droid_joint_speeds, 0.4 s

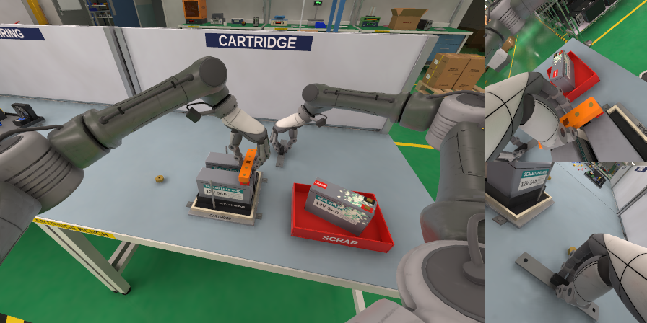R joints 63 80 -65 89 118 -53 -42, 660 -433 23, 0 0 -100, 56 83 0, 9, tips 16 37 134, 24 62 135, 6 61 135, -12 60 132. L joints 89 12 -55 82 109 -79 -41, 514 -220 134, 0 0 -100, 61 79 0, 21, tips 15 -31 134, 25 -68 135, 7 -68 136, -11 -68 131. Torso joints 574. Base. Head -24 39. Camera 135 -38 484, 71 -31 -63, -40 -92 0

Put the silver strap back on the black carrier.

[0.05, 0.04, 0.04, 0.02, 0.01, -0.08, 0.04, 1.00, 0.000, 0.000, 0.000, 0.000, 0.000, 0.000, 0.000, 0.000, 0.000, 0.000, -0.002, 0.000, 0.00, 0.00, 0.00, 0.00, 0.00, 0.00, 0.00, 0.95, 0.000, 0.000, 0.000, 0.000, 0.000, 0.000, 0.000, 0.000, 0.000, 0.000, 0.000, 0.000, 0.000, 0.000, 0.000, 0.000, 0.00, 0.00]
